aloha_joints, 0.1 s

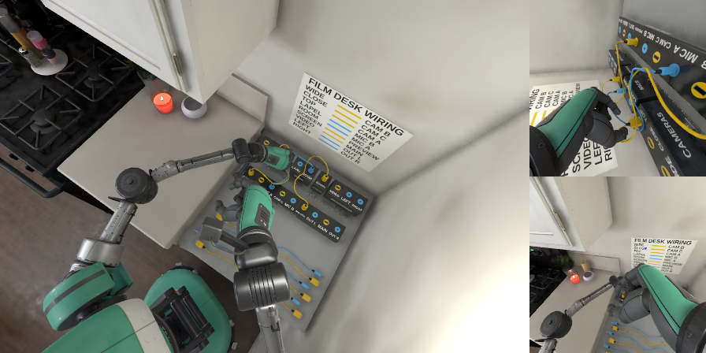R joints 136 7 -56 58 98 -84 62, 474 120 509, -20 64 -74, 95 30 0, 16, tips 15 25 124, 15 69 125, 6 43 74, -10 40 66, -22 39 59. L joints 107 38 -90 62 98 -36 -69, 792 217 123, 71 22 -67, -30 95 0, 16, tips 15 -25 124, 16 -69 125, 6 -43 74, -10 -40 66, -21 -39 60. Torso joints 171. Base. Camera 400 -21 1028, 29 23 -93, 77 -63 8
[1.866, 0.669, -1.566, 1.076, 1.708, -0.636, -1.205, 0.16, 0.015, -0.025, 0.124, 0.016, -0.069, 0.125, 0.006, -0.043, 0.074, -0.010, -0.040, 0.066, -0.021, -0.039, 0.060, 2.375, 0.129, -0.971, 1.004, 1.716, -1.473, 1.083, 0.17, 0.015, 0.025, 0.124, 0.015, 0.069, 0.125, 0.006, 0.043, 0.074, -0.010, 0.040, 0.066, -0.022, 0.039, 0.059, 0.171, 0.000, 0.000, 0.000]

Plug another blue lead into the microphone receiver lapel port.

[1.886, 0.683, -1.568, 1.109, 1.694, -0.660, -1.178, 0.16, 0.015, -0.026, 0.124, 0.016, -0.068, 0.125, 0.006, -0.043, 0.074, -0.010, -0.040, 0.066, -0.021, -0.039, 0.060, 2.374, 0.129, -0.971, 1.005, 1.716, -1.472, 1.083, 0.17, 0.015, 0.025, 0.124, 0.015, 0.069, 0.125, 0.006, 0.043, 0.074, -0.010, 0.040, 0.066, -0.021, 0.039, 0.059, 0.171, 0.000, 0.000, 0.000]
